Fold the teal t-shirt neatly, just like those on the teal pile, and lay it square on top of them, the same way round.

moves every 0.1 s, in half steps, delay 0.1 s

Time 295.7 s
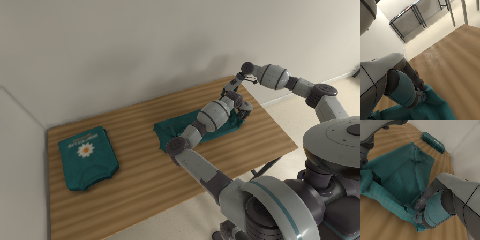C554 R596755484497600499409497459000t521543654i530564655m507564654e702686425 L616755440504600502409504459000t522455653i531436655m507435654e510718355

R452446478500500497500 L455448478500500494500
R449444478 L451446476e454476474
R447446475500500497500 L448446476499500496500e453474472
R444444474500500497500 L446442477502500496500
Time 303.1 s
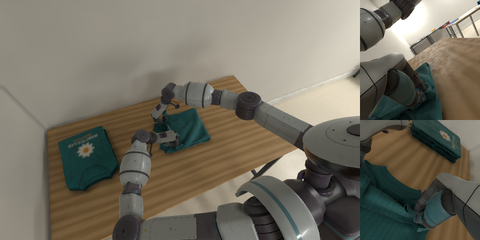C554 R481762432520598509411522460000t521543654i530563655m507563654e596683404 L504762390538591517417542463000t520454654i531437655m505437655e465713265

Rt500494499i499516500m499514500 L500498500t502509499i500484500m501483500
R500496500t499486500i496523501m500521501 L500498500t503518500i502478500m501477501
Rt500482500i498521500m500518500 Lt501522501i501478499m501479500
R501498502t500488500i498514500m500512500 L500496500t500513501i500487500m500490500
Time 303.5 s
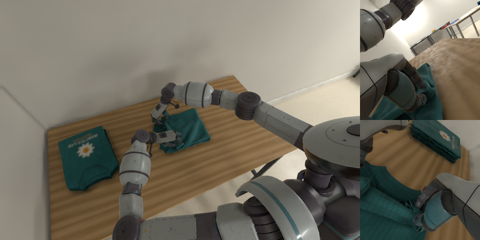C554 R481762432520598509411522460023t521536654i531579655m506580655e595683403 L504761390539590518417543463024t522464653i530420655m506418655e465713265

R500498500t500496500i498505500m500504500 Lt500504500i500496500
R499498498i499500500 Lt500499500m500501500
R499498498t500501500 L500498500i500501500
R500498500 Li500501500
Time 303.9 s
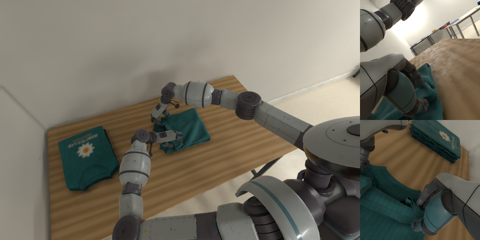C554 R481761432520598509411522460039t521528654i529587655m506587655e596683404 L504761390539590518417543463038t521471653i530413655m506413655e465713265

R500496500 L500496500
Re498490501
R500494500 L500494500498496504500
R500490500 L502490499497492508500
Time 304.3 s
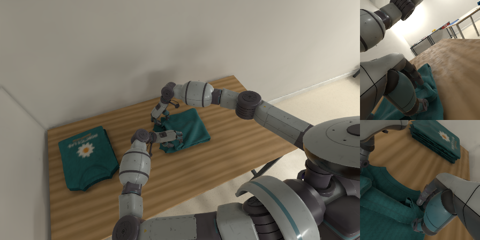C554 R481761432520598509411522460037t521529653i529587655m506587655e595682404 L504760390539591518417543463037t521471653i530413655m506413655e465713265

R503484500 L503484500495490510500e488472486
R503478500 L506480500495488510500
R505472503 L507474502495486510500
R508470503 L510470502493484511500
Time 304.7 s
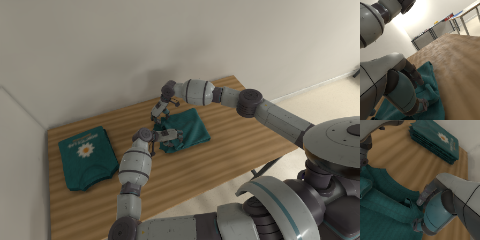C554 R481757432520598509411522460037t521529653i529587655m506587655e596680405 L504757390531594517418535455037t521471653i530413655m506413655e463708263

R514468507498500501500 L514466504493480514500
R516468507 L517466504490478516500
R519470510497500503500 L521468506487474516500
R523470512498502504500 L521470509487472516500
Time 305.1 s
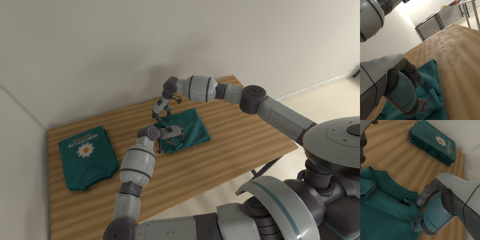C554 R484751433519598509411521460037t521529653i529587655m506587655e600677408 L507750391519597514422523442037t521471653i530413655m506413655e461702261

R524474513498502504500 L525472510486470515500
R527476513498500504500 L525474510485468516500
R529480512495500504500e538488526 L528476511485466513500
R530482514495500504500 L529478512485464513500
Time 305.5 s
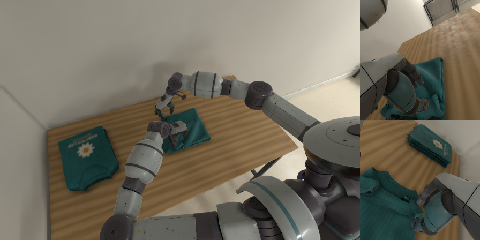C554 R489745436516598508410518460037t521529653i529587655m506587655e608675414 L511745393505600506435508424037t521471653i530413655m506413655e459697263

R529482515498500504500 L529482512485464510500e498498538
R529482515498500504500 L530482514488464508500
R533484517498502504500 L530484514491466505500
R534490515498502504500 L532486512493466504500
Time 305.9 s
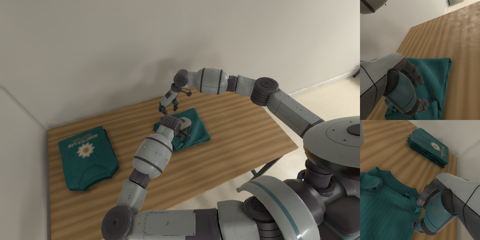C554 R495741439514599506410515460037t521529653i529587655m506587655e616672419 L517741395499600496456496410037t521471653i530413655m506413655e459697270

R533490517498500504500 L529488512494466502500
R533490517495500504500 L532490512494468502500
R534492515495500504500 L532492512496468501500
R534494515498500504500e540498516 L532492512496466501500
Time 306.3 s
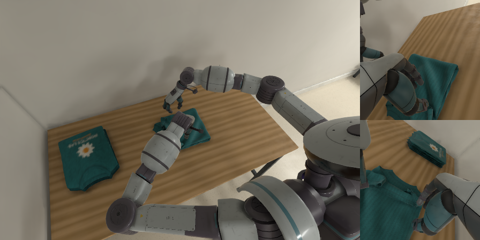C554 R502739442510599505409511461037t521529653i529587655m506587655e625673423 L523739397499600491479491403037t521471653i530413655m506413655e460700278

R534496515498500504500e540496516 L532494512496466501500
R534496515 L532496512496466501500
R536500517497502503500 L533500511497466500500
R534498518497502505500 L532498512498464501500
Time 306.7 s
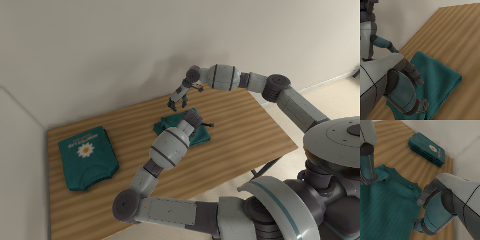C554 R509739445508600504409509460037t521529653i529587655m506587655e634673426 L529738399502599488503488401037t521471653i530413655m506413655e462704287

R533500517 L532500512498464501500e519518553
R534502515498500504500 L532502512497466500500
R534502515498500504500 L532504512497466500500
R536508517497500503500 L530508511497466500500
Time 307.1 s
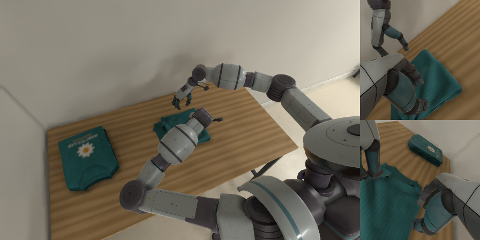C554 R516738448505600502408505461037t521529653i529587655m506587655e642674428 L536738402505599488528487405037t521471653i530413655m506413655e466708297

R534506515497500503500 L533508511498466501500
R533506517498500504500e536506506 L530510511498466501500
R533508517498500504500e536506506 L532510510500466503500
R534512515498500504500e535510504 L530512511503464503500e533522551
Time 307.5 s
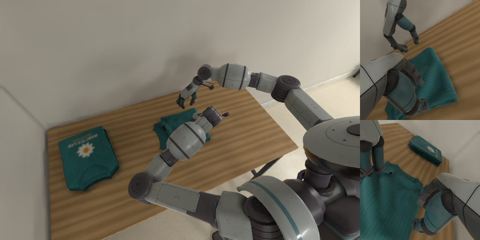C554 R522740452502600501408502461037t521529653i529587655m506587655e649677429 L542740404508599489551486415037t521471653i530413655m506413655e472714307

R533514514497500505500e534516503 L532514510503464503500e527508550
R529512515 L526514509504468505500e520494548
R519510510 L518510506501480504500e510492533
hold
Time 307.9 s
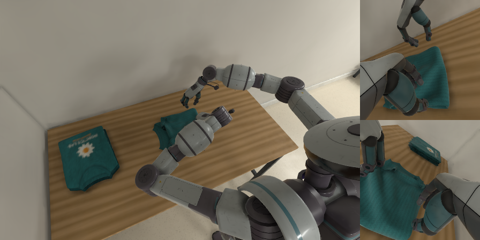C554 R529742454499600500408499461037t521529653i529587655m506587655e656679430 L548742406508599493570490429037t521471653i530413655m506413655e478716317

hold
L499500498500500500500
hold
L501500502500498500500
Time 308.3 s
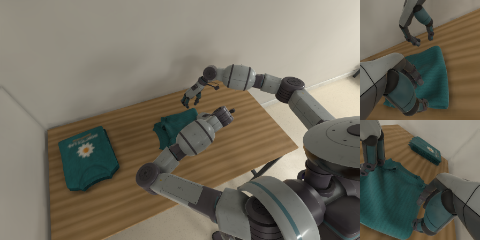C554 R529743454499600500408499461037t521529653i529587655m506587655e657679430 L548742406508599493571490430037t521471653i530413655m506413655e478716319

R504502502498502501500 L504504502501486502500e503492516
R507504502 L507506502501474504500e509484532
R512510505 L514508504502468506500e502454548
R515512508500500503500 L518512506502468506500e495420559
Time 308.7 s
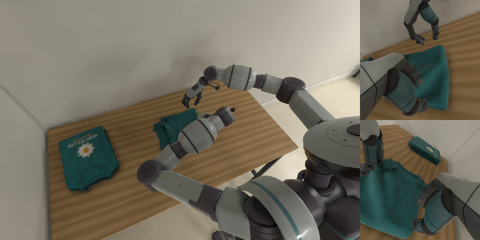C554 R530743455499600499407498462037t521529653i529587655m506587655e658680430 L549743406507600494577491437037t521471653i530413655m506413655e479714322

R521518509 L519516507502468506500e495408565
R521518509500500503500 L518518508502470506500e505414564
R518522508500500503500 L516522507502474506500e512428561
R515522508498500504500 L515522505502476506500e517438554
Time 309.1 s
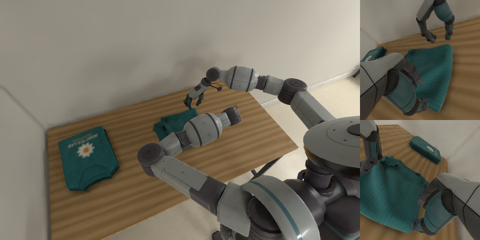C554 R534747457497600499408497462037t521529653i529587655m506587655e662682430 L553747408503600499591497458037t521471653i530413655m506413655e479698334

R514526507 L514524504501476504500e523450551
R514524507 L512522505500476506500e527456550
R511528504498500501500 L511528504501478507500e527462548
R510526505498502504500 L510526505501480507500e531464545
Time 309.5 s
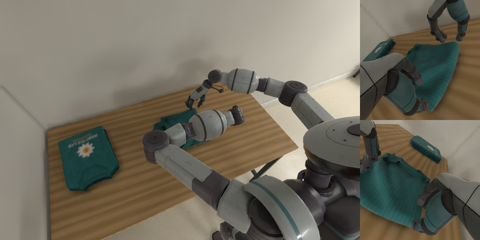C554 R536751458495600498408495462037t521529653i529587655m506587655e664686430 L555752409500600500596500472037t521471653i530413655m506413655e483687345

R508528503 L508528503501480507500e528472539
R507530502500500503500 L505526503500482506500e530482535
R503530500500500503500 L506528500500486506500e523492527
R501528502 L503526500500490506500e518500518
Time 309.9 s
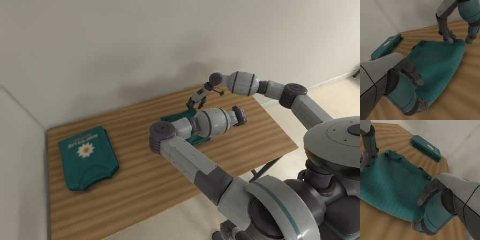C554 R538758458493600497408492463037t521529653i529587655m506587655e666689429 L557758410494600501599506487037t521471653i530413655m506413655e489682353

R501518502498500501500 L501518502500494503500e512502511
hold
hold
L502498499
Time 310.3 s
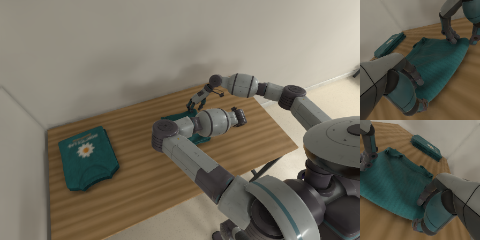C554 R538761459492600496408491463037t521529653i529587655m506587655e666692428 L557761410492600500599508491037t521471653i530413655m506413655e492682356

hold
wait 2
L502500499
hold
hold
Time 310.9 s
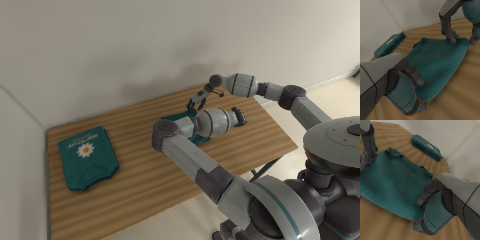C554 R538761459492600496408491463037t521529653i529587655m506587655e666692428 L557761410492600500599508491037t521471653i530413655m506413655e492682356

hold
R500512500 L500512503500498500500e504498505
R500522500501500502500 L500522503501498502500e508494509
R500528500 L498528501501498502500e510492512
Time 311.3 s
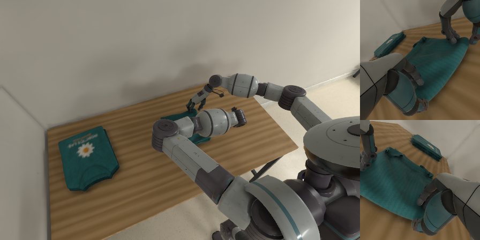C554 R538762459492600496408491463037t521529653i529587655m506587655e666692428 L557762410493600501599508492037t521471653i530413655m506413655e492682356

R500524500 L500524500501498502500e509488511
R500520500 L500518500e509486511
R500512500 L500510500e508484509
R500508500 Le505490506
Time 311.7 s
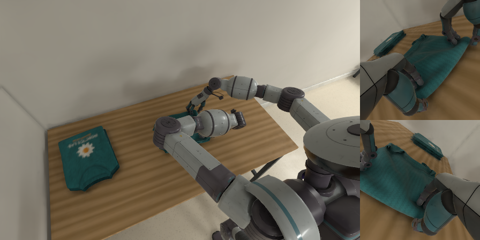C554 R538766459491600497408491463037t521529653i529587655m506587655e665695427 L557767410491600501599509493037t521471653i530413655m506413655e494679358

hold
Ri501500500
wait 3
Rm501499499 L498500501
L497500500
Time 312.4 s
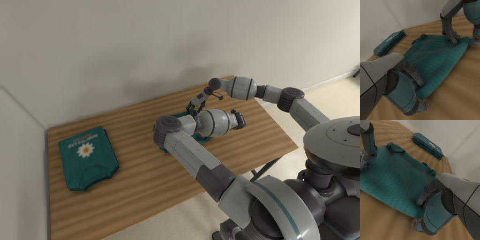C554 R538767458491600497408491463037t521529653i530587655m506587655e665695427 L557767410491600501599509493037t521471653i530413655m506413654e495678359

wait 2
Ri499500500
hold
R500504500m499500501 L500504500
R500510500 L498510501
R500514500 L498514501
